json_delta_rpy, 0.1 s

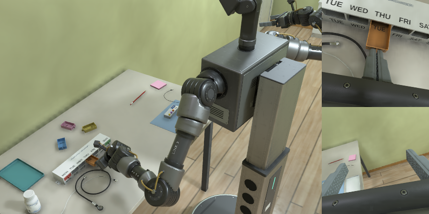R 244 -534 469, 94 3 -34, 4 -100 1, 110. L 452 497 37, 68 12 -72, 17 -98 0, 1. Base. Camera -536 1052 1136, 58 -57 -59, -72 -70 -3

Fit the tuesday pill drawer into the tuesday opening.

{"left": {"position": {"x": -9.0, "y": -0.8, "z": 0.1}, "grip": 0.00}}
